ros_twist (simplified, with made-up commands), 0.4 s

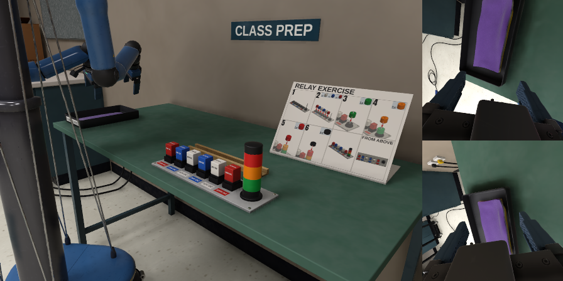R 542 -168 190, 45 26 -85, -56 -66 -50, 94. L 385 -36 190, 45 26 -85, -56 -66 -50, 94. Base. Camera -1052 -746 436, 94 9 -31, 10 -99 1

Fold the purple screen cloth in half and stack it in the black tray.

finished: true
